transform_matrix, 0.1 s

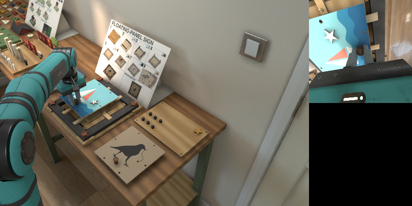R 686 -234 875, 0 0 -100, -35 94 0, 19. Base. Camera -246 -197 1642, 68 -31 -67, -41 -91 0
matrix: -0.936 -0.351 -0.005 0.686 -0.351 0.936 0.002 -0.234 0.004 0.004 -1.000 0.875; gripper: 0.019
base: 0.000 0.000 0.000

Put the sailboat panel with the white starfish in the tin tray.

matrix: -0.936 -0.352 -0.002 0.753 -0.352 0.936 0.002 -0.208 0.002 0.002 -1.000 0.875; gripper: 0.000
